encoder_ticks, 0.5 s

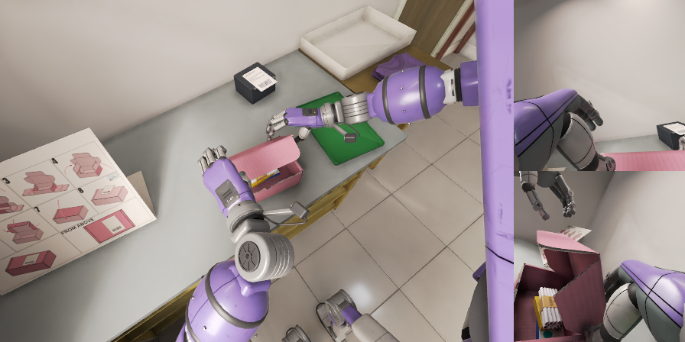R joints 120 56 -128 91 36 24 56, 565 -161 901, 22 51 -83, 60 60 53, 46, tips 15 17 124, 21 77 126, 4 78 125, -12 78 122. L joints 56 26 -51 137 -21 -81 76, 503 20 1025, 65 -34 -68, -76 -25 -60, 52, tips 15 -13 124, 21 -80 125, 4 -80 125, -12 -81 121. Torso joints 418. Base. Camera 243 101 1453, 44 -24 -87, -56 -83 -6
3415,2689,590,3089,2458,2318,2681,46,15,17,124,21,77,126,4,78,125,-12,78,122,2689,2345,1469,3605,1813,1129,2917,52,15,-13,124,21,-80,125,4,-80,125,-12,-81,121,418,0,0,2048

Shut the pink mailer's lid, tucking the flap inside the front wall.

3397,2686,596,3081,2461,2321,2669,24,16,32,121,21,66,124,4,72,124,-12,72,122,2808,2213,1328,3517,1802,1036,2738,51,15,-14,124,21,-80,125,4,-80,125,-12,-81,121,418,0,0,2048
